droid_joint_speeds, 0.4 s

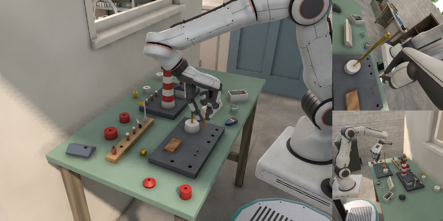R joints -40 18 94 -56 140 106, 371 242 156, -19 7 -98, -56 -83 4, 0, tips 21 50 177, 23 78 179, 9 64 89, -14 61 80, -31 60 72. Torso joints 410. Base. Camera -68 939 666, 57 -64 -51, -76 -65 -2

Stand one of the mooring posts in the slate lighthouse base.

[0.27, -0.22, 0.28, 0.43, -0.18, 0.56, 1.00, 0.000, 0.000, 0.000, 0.000, 0.000, 0.000, 0.000, 0.000, 0.000, 0.000, 0.000, 0.000, 0.000, 0.000, 0.000, 0.000, 0.000, 0.000, 0.000]
